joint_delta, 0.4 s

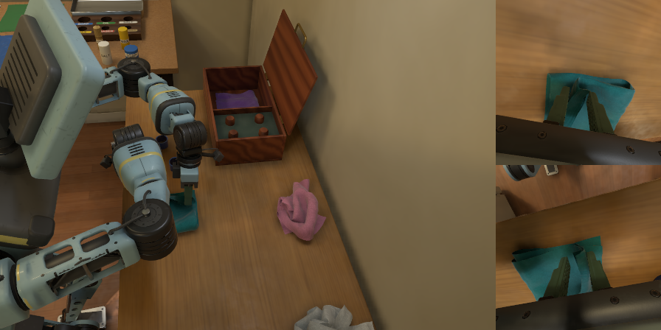R joints 126 -13 -96 93 -90 93 -74, 367 120 35, 9 -16 -98, 3 99 -15, 28. L joints 117 37 -86 106 95 -80 -116, 483 104 34, -9 -25 -96, -4 -97 25, 28. Torso joints 311. Base. Camera 460 -595 959, 18 64 -74, 98 -19 7

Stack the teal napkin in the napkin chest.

R495502504501492485500500 L510496492498496478507500
